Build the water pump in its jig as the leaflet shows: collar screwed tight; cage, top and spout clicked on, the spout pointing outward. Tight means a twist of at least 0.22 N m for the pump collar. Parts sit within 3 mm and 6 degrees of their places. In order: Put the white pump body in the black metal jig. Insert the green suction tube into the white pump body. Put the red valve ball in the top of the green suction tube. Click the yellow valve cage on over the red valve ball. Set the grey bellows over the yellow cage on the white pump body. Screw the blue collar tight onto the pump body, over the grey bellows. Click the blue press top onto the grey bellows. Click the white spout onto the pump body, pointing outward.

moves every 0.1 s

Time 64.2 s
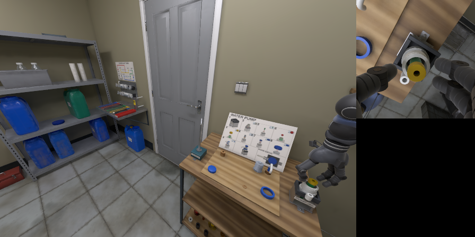C525 R651617339504600500598496482055t500460676i515538678m485538678e665502235

R497467501505509499500e498487487
R495459504510518498500
R489460511517526497500
R483467520524530498500
R478481527527532500500
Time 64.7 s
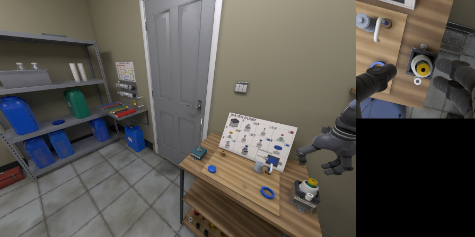C525 R647599344511597521586502449055t500460676i515538678m485538678e667498223

R476494531528533503500
R474505534528533507500e511523500
R474511534526533511500e508524509
R475517533521534516500e505526522
R475523534516535520500e501527533
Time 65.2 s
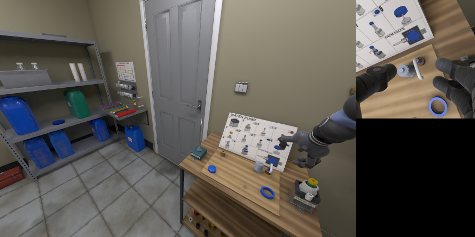C525 R636601362521583552539541418056t500460676i515538678m485538678e670507227

R477529534512535522500
R478535531510534522500
R480537526509530519500
R483536523508525516500
R487530517506517512500
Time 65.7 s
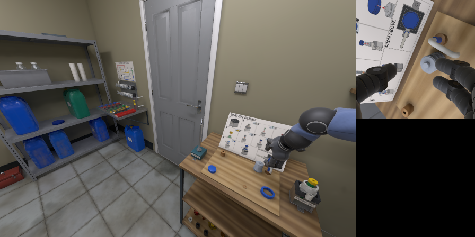C525 R626619377522581554473558423056t500460676i515538678m485538678e668522247

R491521511504511507500e499519514
R494511505502505503500e499509507
hold
R499499499500500500500
hold
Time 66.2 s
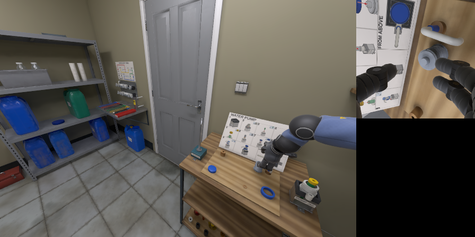C525 R624626380522581554461558429056t500460676i515538678m485538678e668527251

R499499500498500501500
R500500503491500503500
R502500506483500506500
R502501508476500509500
R503503508472500511500
